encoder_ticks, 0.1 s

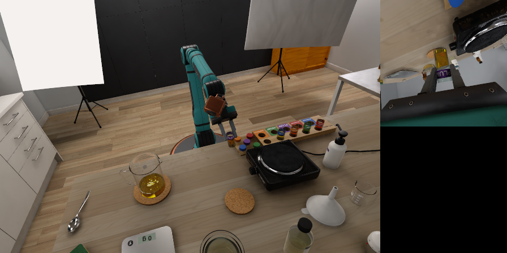R joints 5 -27 122 5 32 3, 562 -37 1051, 80 -3 -60, 14 98 14, 31. Base. Camera 1166 -327 1603, -79 17 -59, 28 95 -12
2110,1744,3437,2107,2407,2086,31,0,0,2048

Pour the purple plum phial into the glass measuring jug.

2235,1765,3411,2292,2427,1937,1,0,0,2048
